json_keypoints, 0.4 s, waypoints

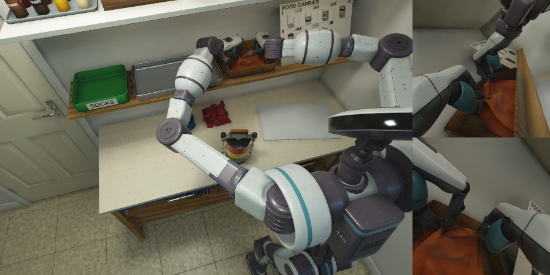R 870 -74 1260, 42 -11 -90, 87 -22 43, 0, tips 22 52 150, 31 71 154, 6 68 152. L 869 35 1257, 23 -40 -89, -43 77 -47, 0, tips 19 -47 154, 26 -65 155, 6 -63 154. Base. Camera -137 478 2036, 56 -14 -81, -27 -96 -2
{"right": {"points": [819.7, -60.7, 1368.4, 861.2, -71.3, 1255.8, 878.7, -75.7, 1264.5], "thumb": [22.1, 52.5, 150.3], "index": [31.1, 70.5, 153.8], "middle": [5.9, 68.3, 152.4]}, "left": {"points": [841.6, 83.6, 1363.3, 864.9, 42.8, 1252.4, 873.6, 27.4, 1261.7], "thumb": [19.2, -47.3, 153.7], "index": [26.5, -65.1, 155.3], "middle": [6.1, -63.4, 154.2]}, "base": [0.0, 0.0, 0.000]}

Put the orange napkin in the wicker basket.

{"right": {"points": [846.0, -60.8, 1356.5, 887.4, -71.4, 1244.0, 904.9, -75.8, 1252.6], "thumb": [24.5, 69.4, 143.3], "index": [29.6, 55.9, 147.8], "middle": [6.4, 65.1, 151.1]}, "left": {"points": [867.1, 83.5, 1351.7, 890.4, 42.9, 1240.8, 899.1, 27.5, 1250.1], "thumb": [24.9, -76.5, 142.5], "index": [28.8, -43.4, 146.0], "middle": [6.6, -55.5, 150.0]}, "base": [-0.1, 0.2, 0.000]}
